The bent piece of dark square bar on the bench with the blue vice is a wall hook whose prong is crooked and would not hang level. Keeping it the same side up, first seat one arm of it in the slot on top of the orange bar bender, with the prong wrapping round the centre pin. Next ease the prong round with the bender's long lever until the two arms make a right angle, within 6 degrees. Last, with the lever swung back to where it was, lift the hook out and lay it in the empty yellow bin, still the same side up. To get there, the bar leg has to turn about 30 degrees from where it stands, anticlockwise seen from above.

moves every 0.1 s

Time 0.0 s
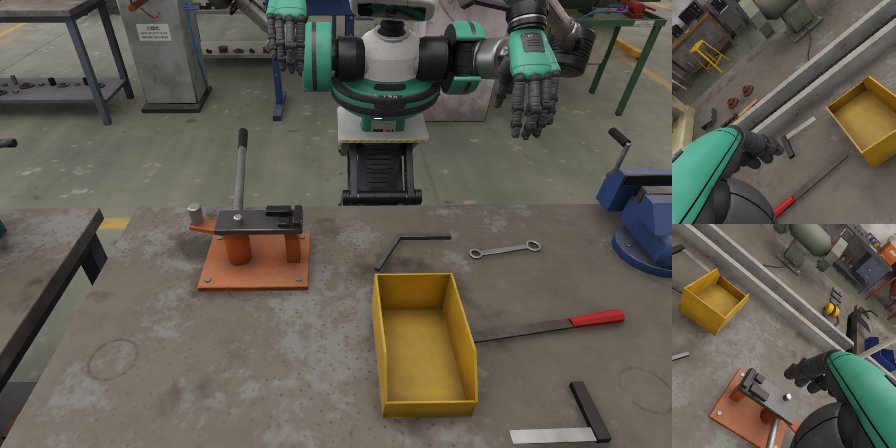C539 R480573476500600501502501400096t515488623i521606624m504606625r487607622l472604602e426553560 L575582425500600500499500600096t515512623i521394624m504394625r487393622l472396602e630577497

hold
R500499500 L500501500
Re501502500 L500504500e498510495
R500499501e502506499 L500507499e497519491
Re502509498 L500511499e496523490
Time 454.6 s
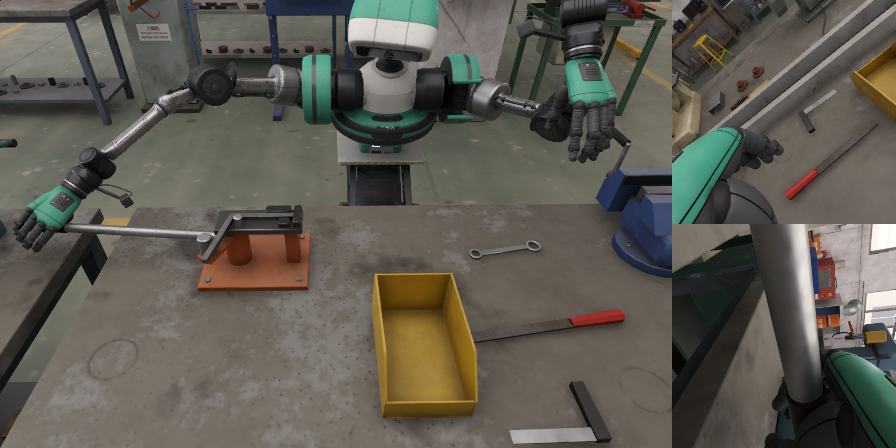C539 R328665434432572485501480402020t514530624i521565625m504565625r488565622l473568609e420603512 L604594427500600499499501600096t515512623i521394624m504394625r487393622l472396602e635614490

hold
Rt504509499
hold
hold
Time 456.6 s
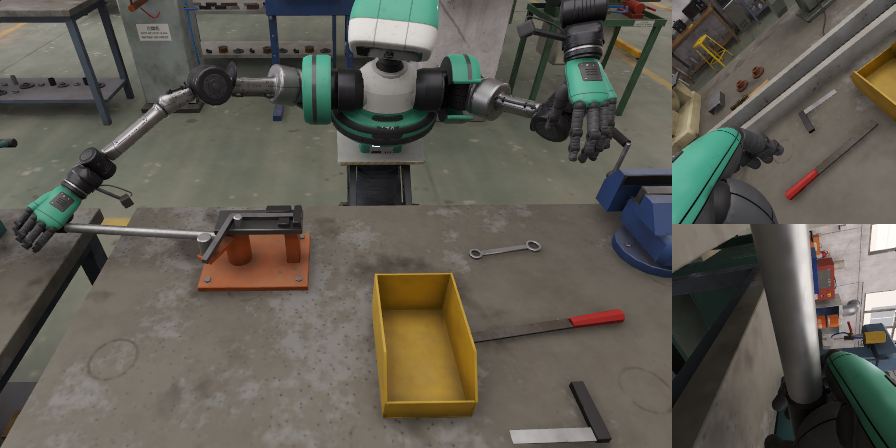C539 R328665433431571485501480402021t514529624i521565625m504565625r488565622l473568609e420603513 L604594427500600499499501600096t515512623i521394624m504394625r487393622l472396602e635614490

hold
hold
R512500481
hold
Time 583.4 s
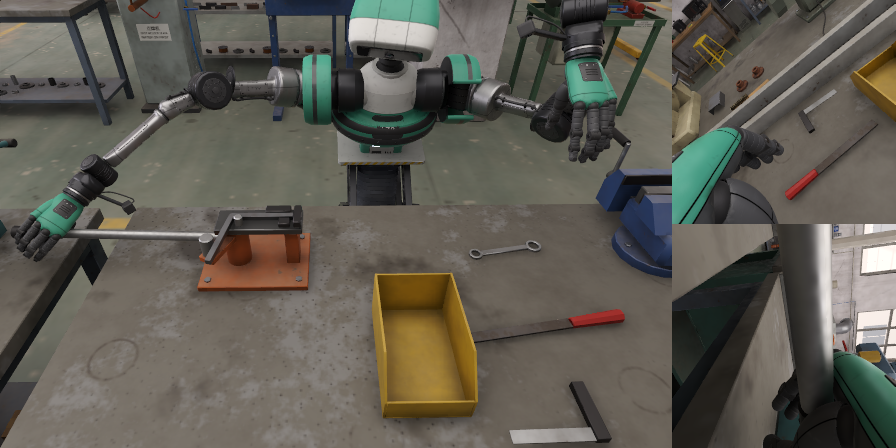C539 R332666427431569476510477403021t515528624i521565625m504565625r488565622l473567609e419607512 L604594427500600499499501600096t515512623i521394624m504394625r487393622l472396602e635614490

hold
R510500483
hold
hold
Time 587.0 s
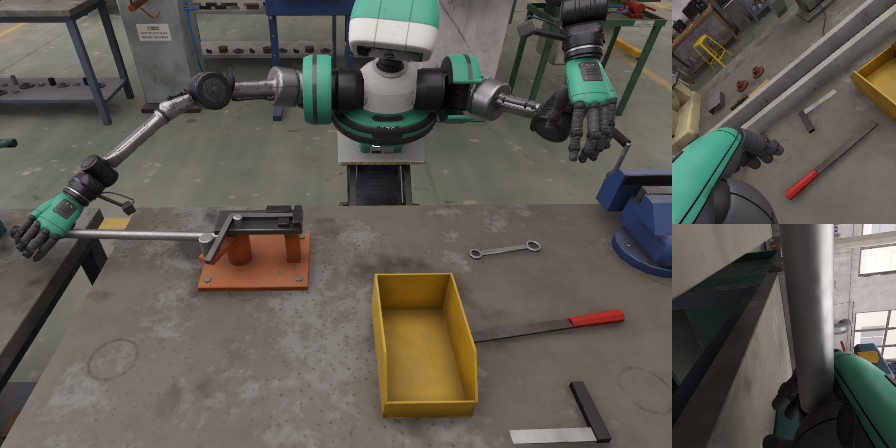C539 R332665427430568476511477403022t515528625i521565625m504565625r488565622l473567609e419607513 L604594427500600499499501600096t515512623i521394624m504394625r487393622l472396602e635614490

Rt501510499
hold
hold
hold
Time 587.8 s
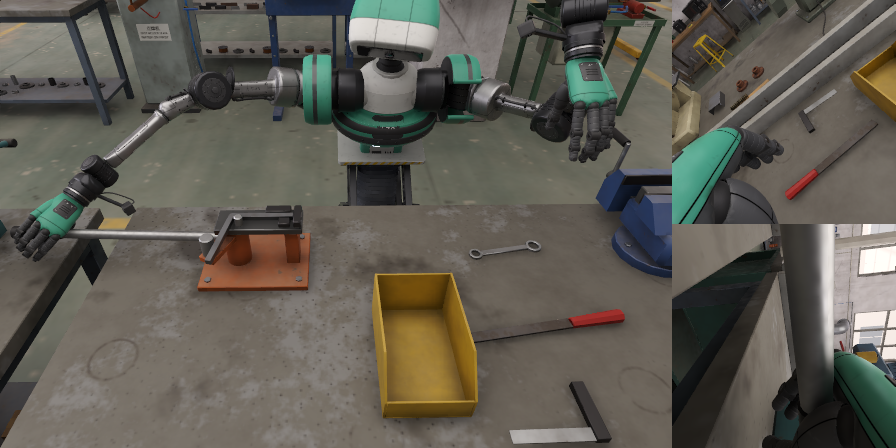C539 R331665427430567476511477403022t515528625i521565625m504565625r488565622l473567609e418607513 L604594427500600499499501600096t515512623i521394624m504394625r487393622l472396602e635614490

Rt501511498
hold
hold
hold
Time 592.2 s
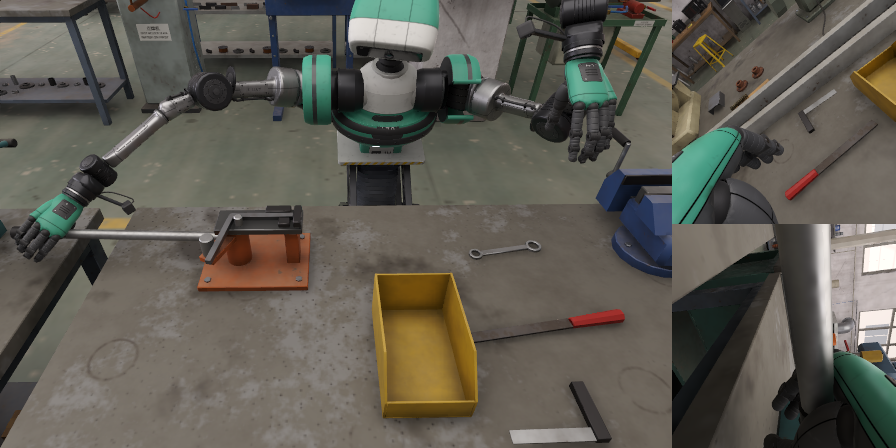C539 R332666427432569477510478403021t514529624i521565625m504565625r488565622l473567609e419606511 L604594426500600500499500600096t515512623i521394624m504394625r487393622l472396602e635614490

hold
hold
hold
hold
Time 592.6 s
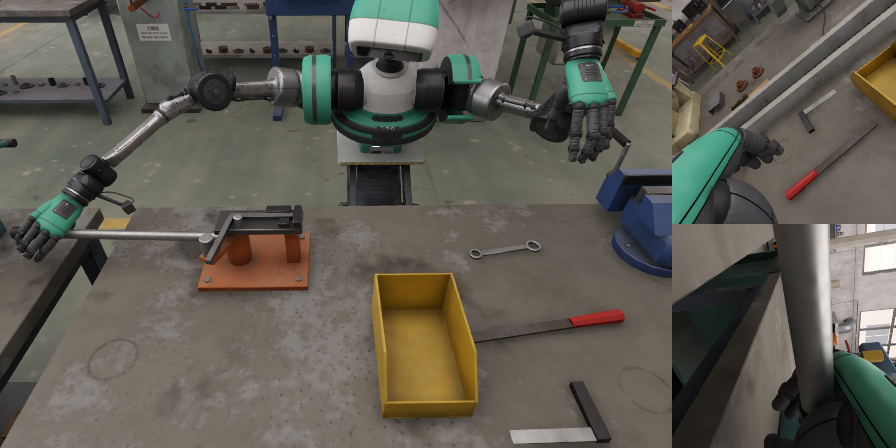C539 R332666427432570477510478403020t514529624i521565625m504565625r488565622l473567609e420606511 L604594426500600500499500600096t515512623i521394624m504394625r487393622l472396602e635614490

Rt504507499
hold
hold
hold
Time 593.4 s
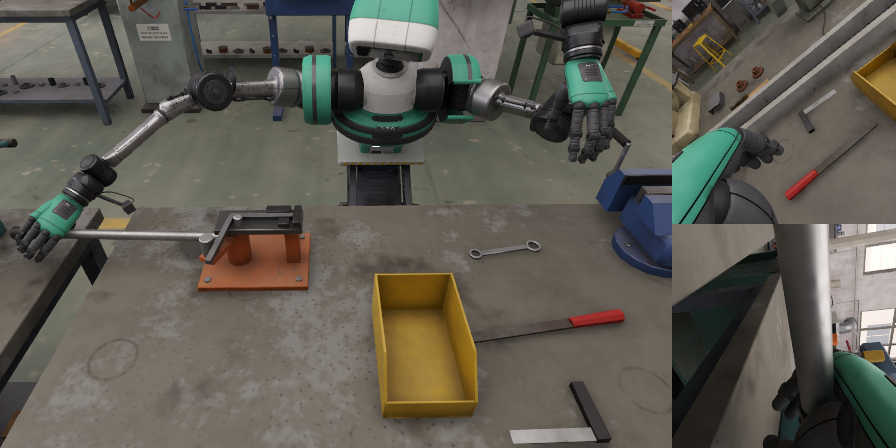C539 R332666427432570477510478403022t515528625i521565625m504565625r488565622l473567609e420606511 L604594426500600500499500600096t515512623i521394624m504394625r487393622l472396602e635614490

R510499483
hold
hold
hold
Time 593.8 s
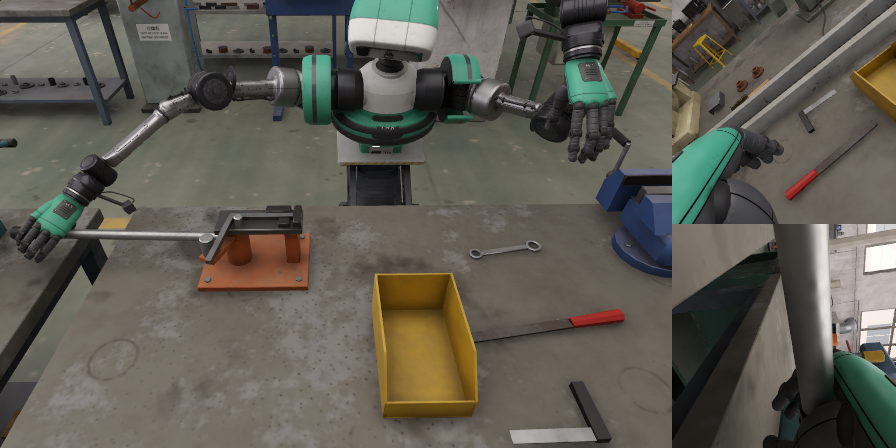C539 R332666427432570477510478403022t515528625i521565625m504565625r488565622l473567609e420606511 L604594426500600500499500600096t515512623i521394624m504394625r487393622l472396602e635614490

hold
hold
R509499482t504509499
hold
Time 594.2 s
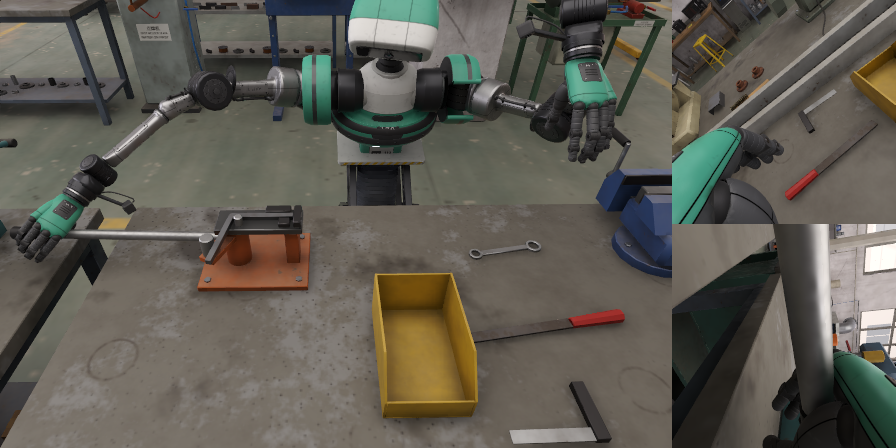C539 R332666427432570477510478403022t515528625i521565625m504565625r488565622l473567609e420606511 L604594426500600500499500600096t515512623i521394624m504394625r487393622l472396602e635614490

hold
Rt504509499
hold
hold
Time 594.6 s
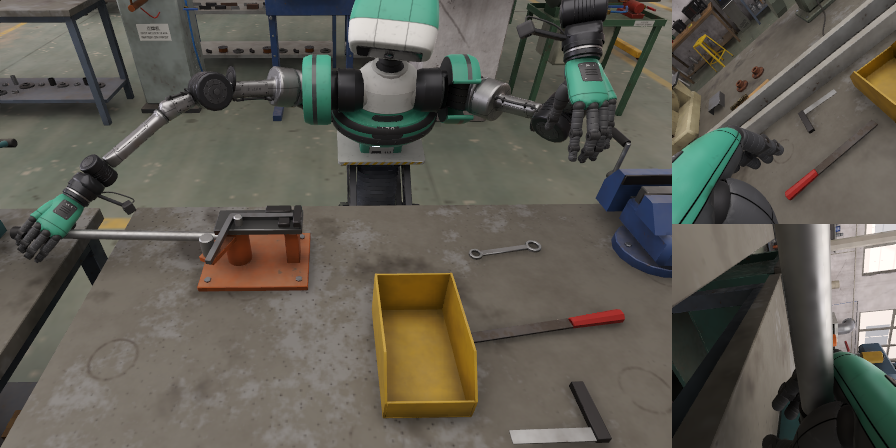C539 R332666427432569477510478403022t515528625i521565625m504565625r488565622l473567609e420606511 L604594427500600500499500600096t515512623i521394624m504394625r487393622l472396602e635614490

hold
hold
hold
hold
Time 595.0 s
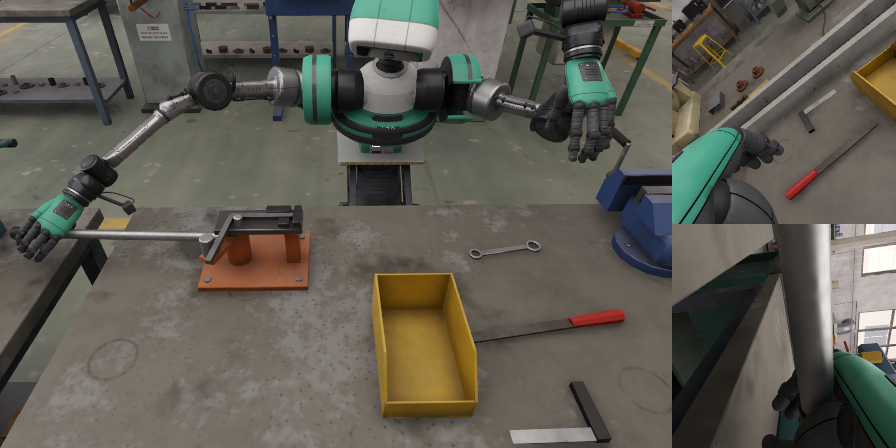C539 R332666427432569477510478403022t516528625i521565625m504565625r488565622l473567609e419606512 L604594427500600499499501600096t515512623i521394624m504394625r487393622l472396602e635614490

Rt503510498
hold
Rt502509498
Rt502508499
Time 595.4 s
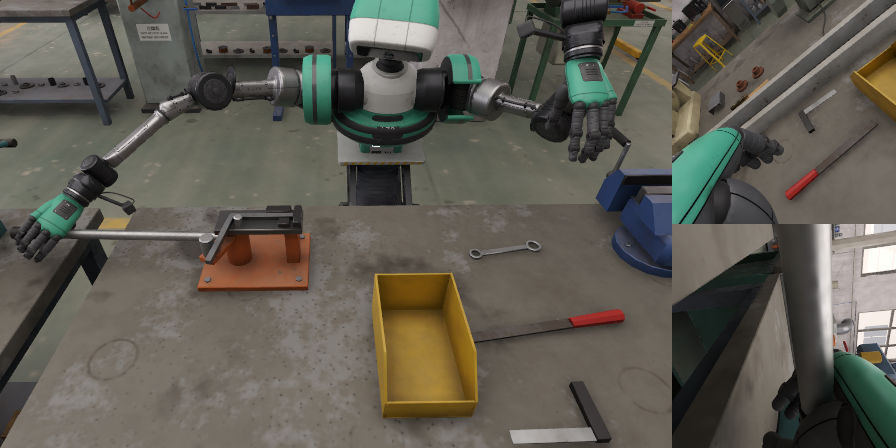C539 R332666426431569477510477403020t516530624i521565625m504565625r488565622l473567609e419606512 L604594427500600499499501600096t515512623i521394624m504394625r487393622l472396602e635614490

hold
Rt501507500
hold
hold
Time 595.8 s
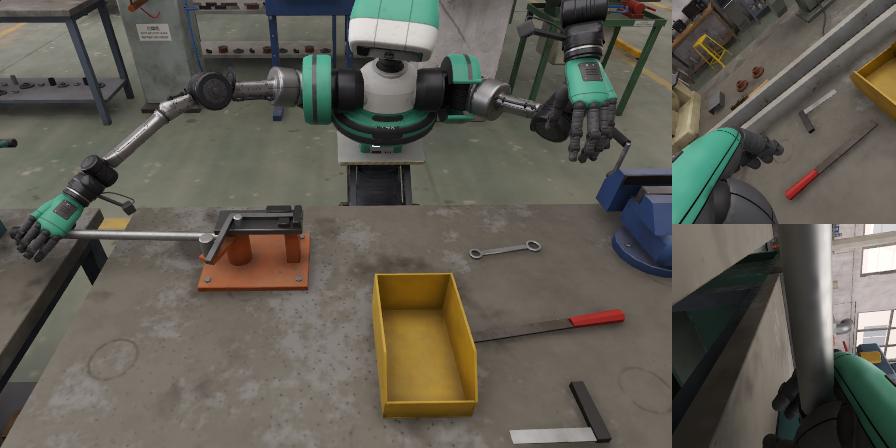C539 R332666426431569476510477403022t515528625i521565625m504565625r488565622l473567609e419607512 L604594427500600499499501600096t515512623i521394624m504394625r487393622l472396602e635614490

hold
hold
hold
hold
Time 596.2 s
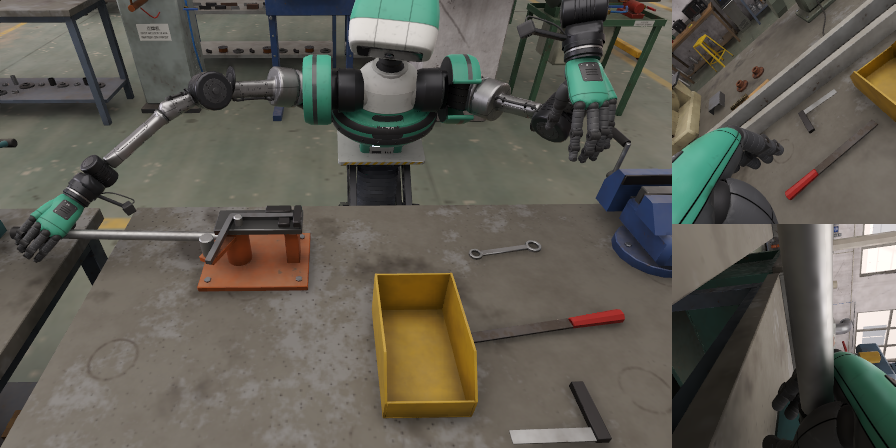C539 R332666426431568476510477403022t515528625i521565625m504565625r488565622l473567609e419607512 L604594427500600499499501600096t515512623i521394624m504394625r487393622l472396602e635614490

hold
Rt502510498
hold
R511500483504505500500
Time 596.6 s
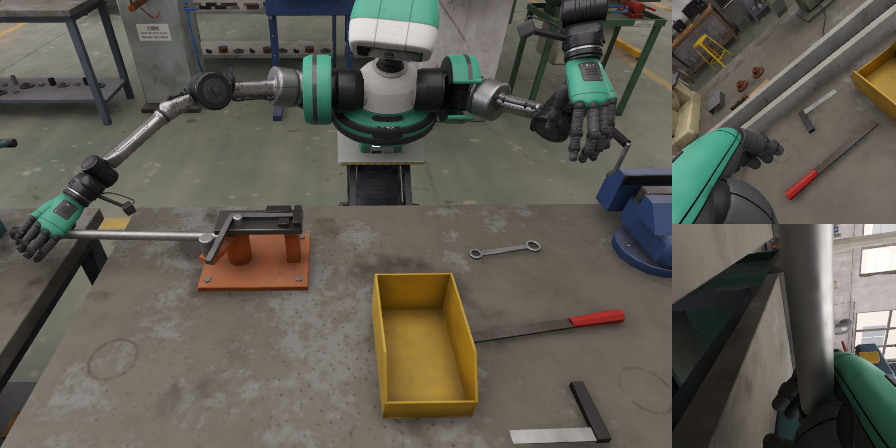C539 R332666426431568476511477403020t515529624i521565625m504565625r488565622l473567609e419607512 L604594427500600499499501600096t515512623i521394624m504394625r487393622l472396602e635614490

hold
Rt501508499
hold
R510501483
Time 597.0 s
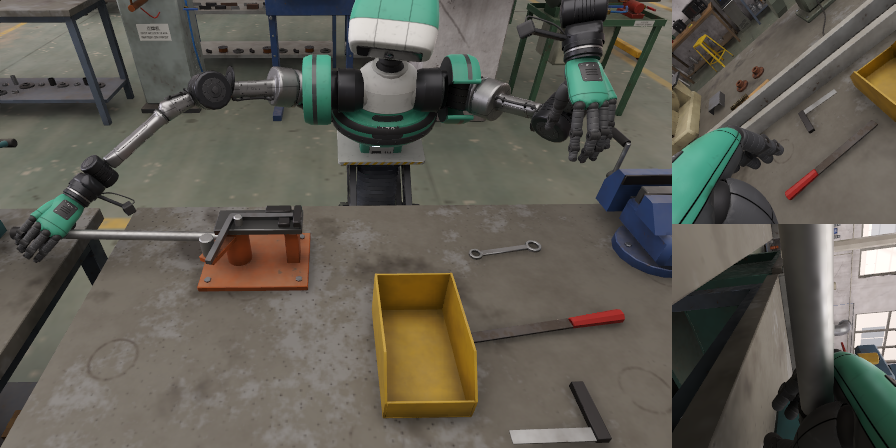C539 R332666426431568476511477403020t515530624i521565625m504565625r488565622l473567609e419607513 L604594427500600499499501600096t515512623i521394624m504394625r487393622l472396602e635614490

Rt501507500
hold
hold
Rt502509499
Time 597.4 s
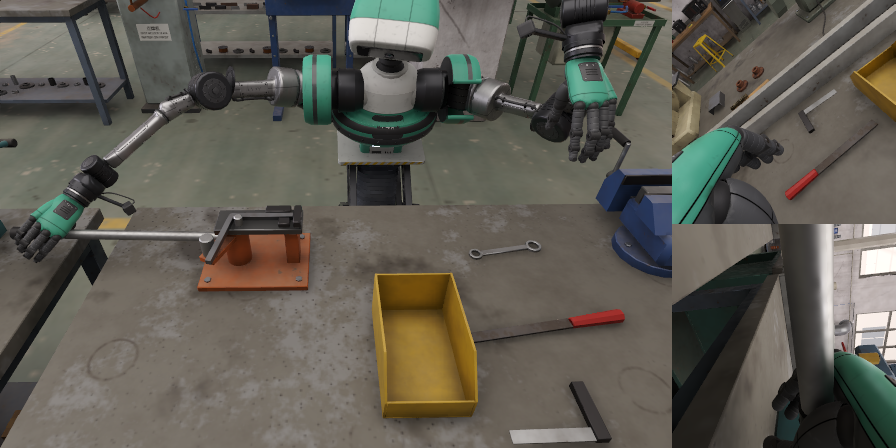C539 R332666426431568476511477403022t514527625i521565625m504565625r488565622l473567609e419607512 L604594427500600499499501600096t515512623i521394624m504394625r487393622l472396602e635614490

R510500483
Rt503510499
hold
Rt503510499
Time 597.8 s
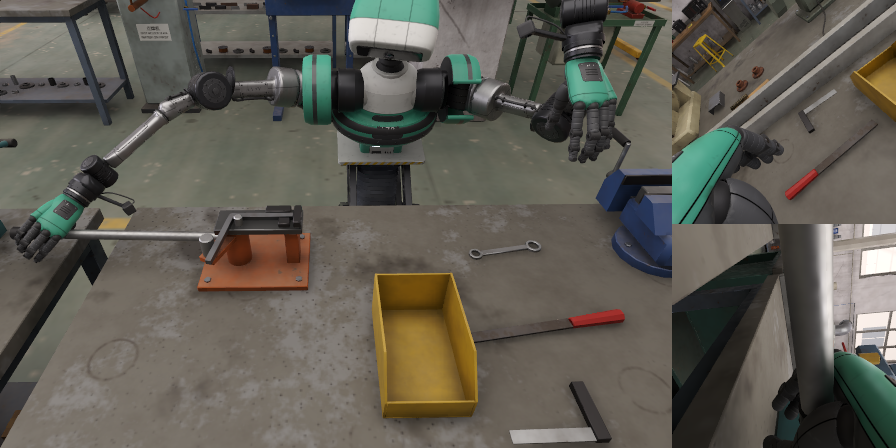C539 R332666426431568476511477403022t515528625i521565625m504565625r488565622l473567609e419607512 L604594427500600500499500600096t515512623i521394624m504394625r487393622l472396602e635614490

hold
hold
hold
Rt502510498
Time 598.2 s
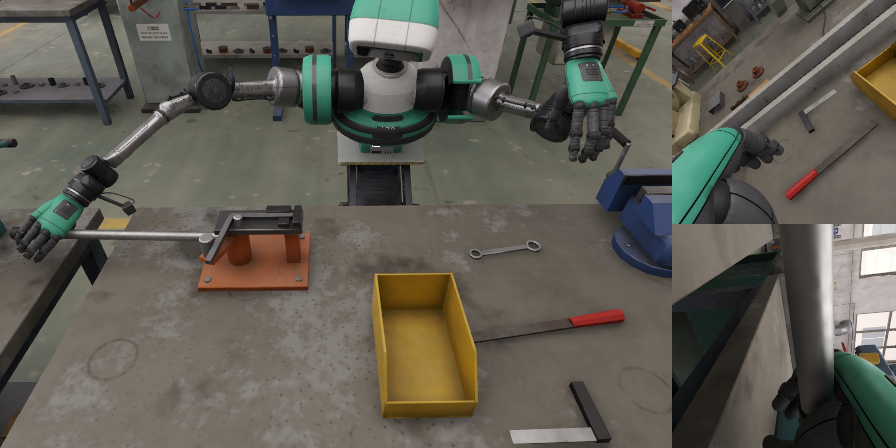C539 R332666426431568476511477403022t515528625i521565625m504565625r488565622l473567609e419607512 L604594427500600499499501600096t515512623i521394624m504394625r487393622l472396602e635614490

Rt502511498
hold
R511500483t502509499
hold
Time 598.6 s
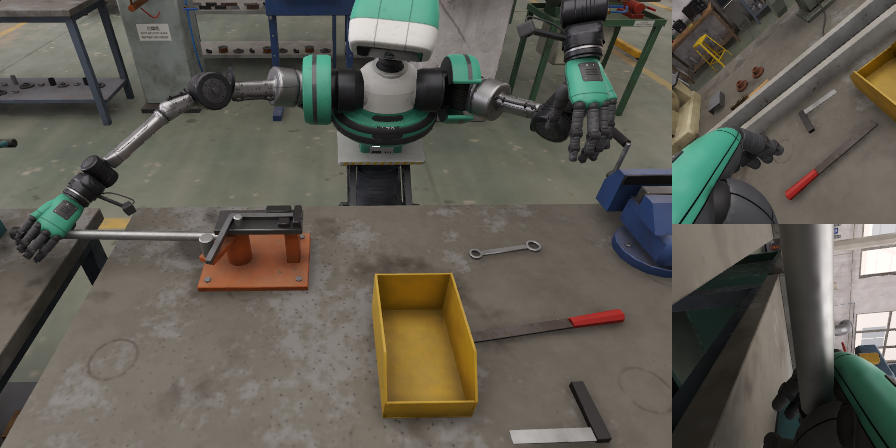C539 R332666426431568476511477403020t515530624i521565625m504565625r488565622l473567609e419607512 L604594427500600499499501600096t515512623i521394624m504394625r487393622l472396602e635614490

Rt502508499
hold
hold
hold
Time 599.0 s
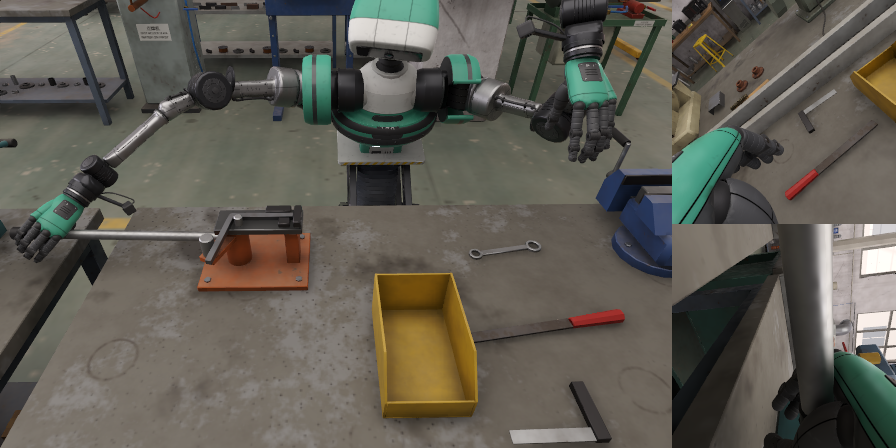C539 R332666426431569476511477403020t515530624i521565625m504565625r488565622l473567609e419606512 L604594426500600500499500600096t515512623i521394624m504394625r487393622l472396602e635614490

hold
Rt503508499
Rt503507500
hold
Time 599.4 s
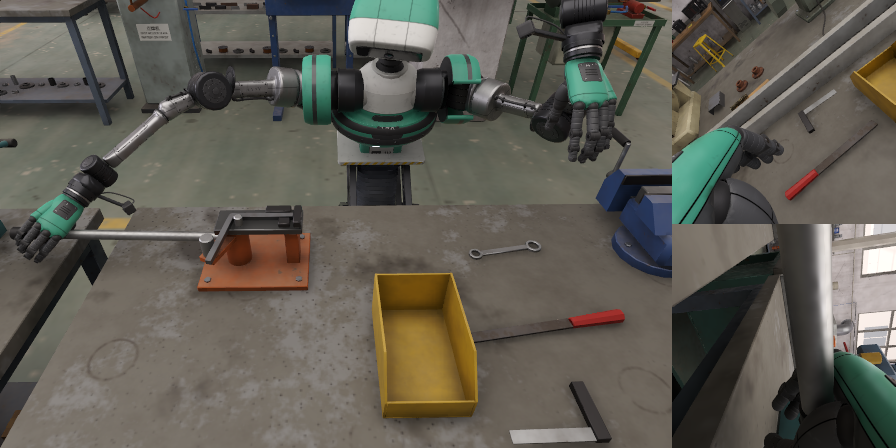C539 R332666426432569476511477403020t514529624i521565625m504565625r488565622l473567609e419606512 L604594426500600500499500600096t515512623i521394624m504394625r487393622l472396602e635614490

hold
R510499482
Rt503509499
hold
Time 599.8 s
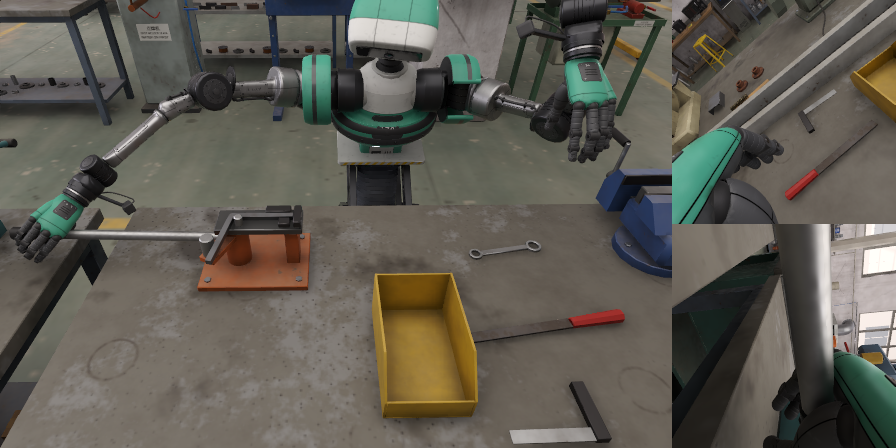C539 R332666426432569476511478403022t514528625i521565625m504565625r488565622l473567609e419606511 L604594427500600500499500600096t515512623i521394624m504394625r487393622l472396602e635614490

hold
hold
hold
hold
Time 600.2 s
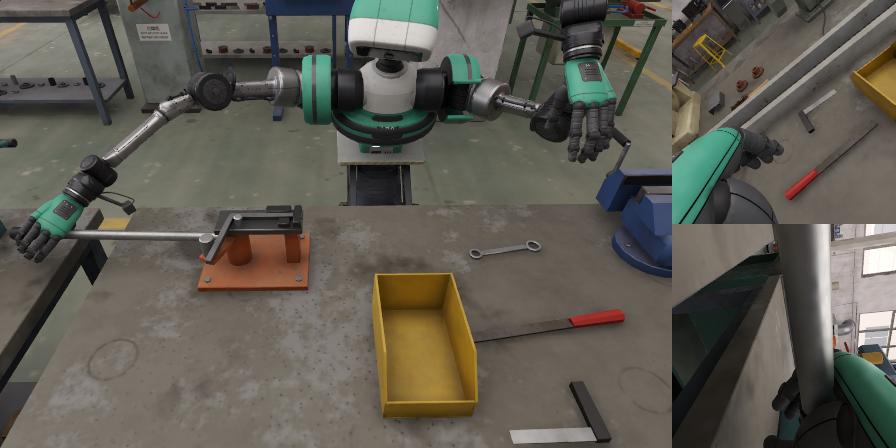C539 R332666426432569476511478403022t514528625i521565625m504565625r488565622l473567609e420606511 L604594427500600500499500600096t515512623i521394624m504394625r487393622l472396602e635614490

Rt503510498
hold
hold
R510499482
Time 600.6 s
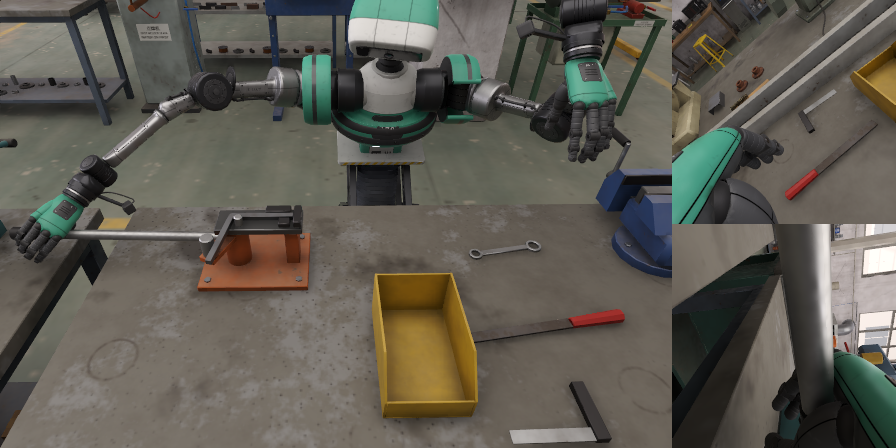C539 R332666426432569476511478403019t514530624i521565625m504565625r488565622l473567609e420606511 L604594426500600500499500600096t515512623i521394624m504394625r487393622l472396602e635614490

hold
Rt503507500
Rt503506500
hold
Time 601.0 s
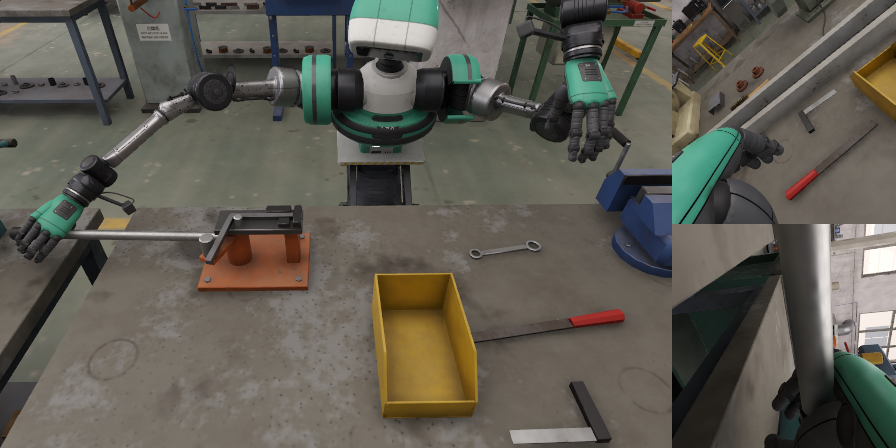C539 R332666426432569476511478403021t514529624i521565625m504565625r488565622l473567609e420606511 L604594427500600500499500600096t515512623i521394624m504394625r487393622l472396602e635614490

hold
hold
hold
hold
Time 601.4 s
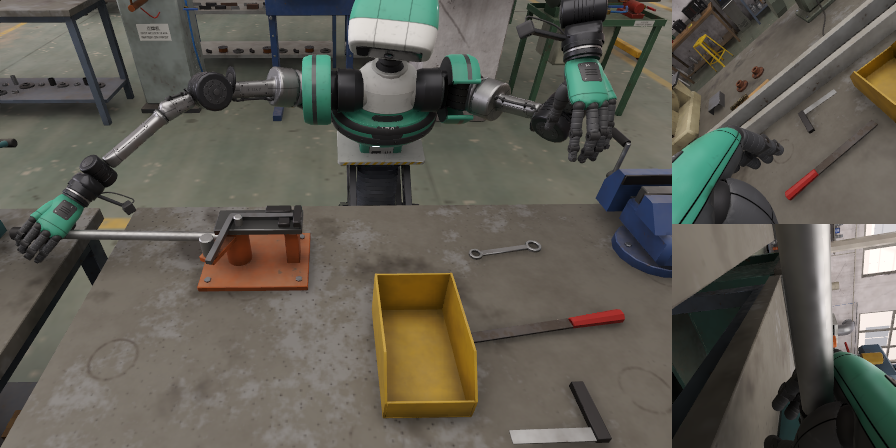C539 R332666426432570476511478403021t514528625i521565625m504565625r488565622l473567609e420606511 L604594426500600500499500600096t515512623i521394624m504394625r487393622l472396602e635614490

hold
R511499482
hold
Rt504509499
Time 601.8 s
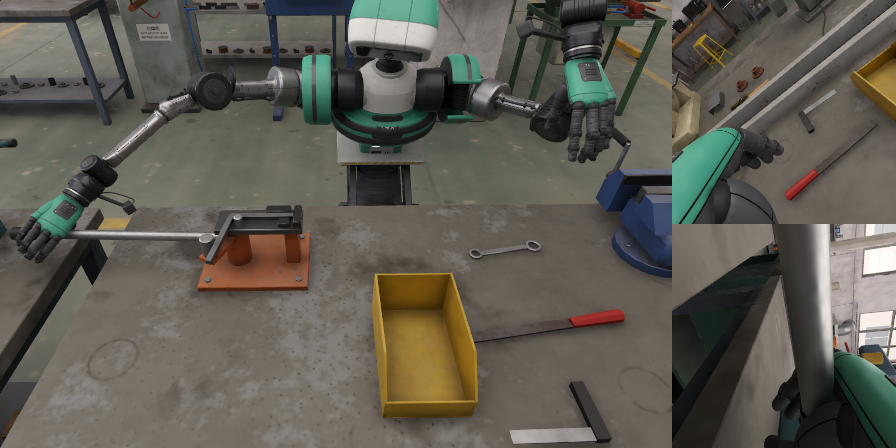C539 R333666426432570476511478403021t514528624i521565625m504565625r488565622l473567609e420606511 L604594427500600500499500600096t515512623i521394624m504394625r487393622l472396602e635614489

hold
hold
hold
hold
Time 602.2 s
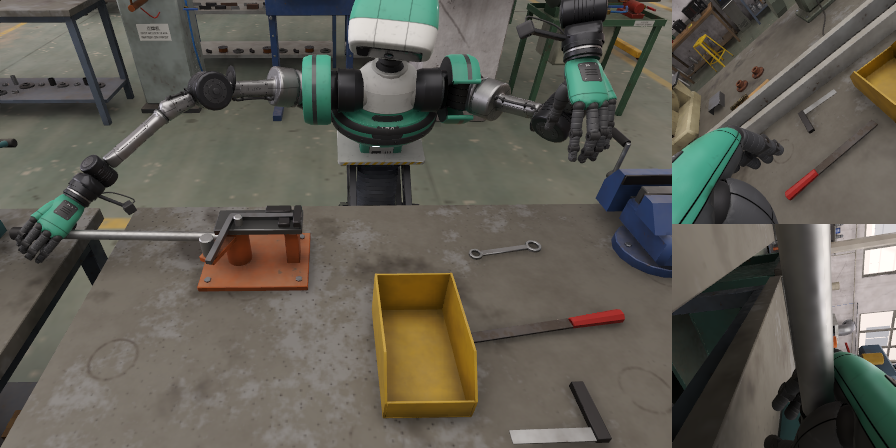C539 R333666426432570476511478403021t514529624i521565625m504565625r488565622l473567609e420606511 L604594427500600500499500600096t515512623i521394624m504394625r487393622l472396602e635614490

hold
hold
hold
R509498481
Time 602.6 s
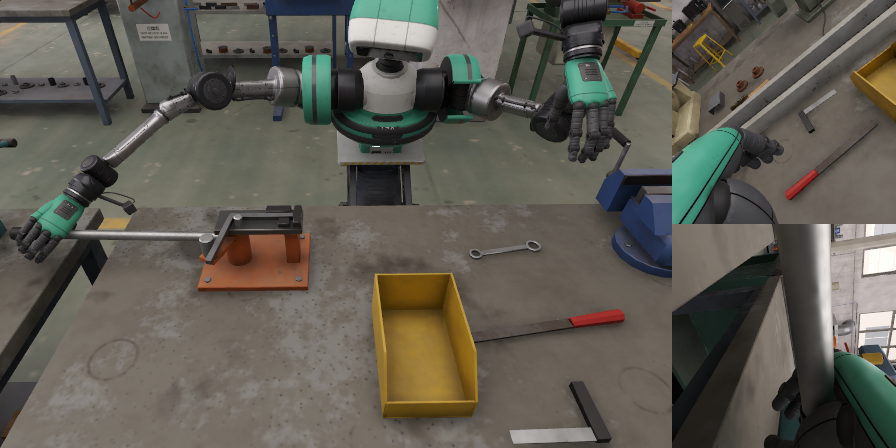C539 R333666426432569476511478403021t514529624i521565625m504565625r488565622l473567609e419606512 L604594427500600500499500600096t515512623i521394624m504394625r487393622l472396602e635614490

hold
hold
R510499482
hold
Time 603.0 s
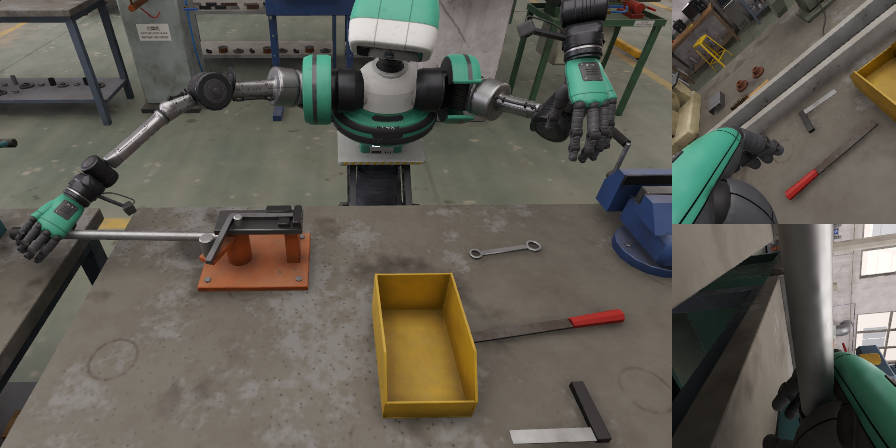C539 R333666426431568476511477403021t515528625i521565625m504565625r488565622l473567609e419607512 L604594427500600499499501600096t515512623i521394624m504394625r487393622l472396602e635614490

hold
hold
hold
hold
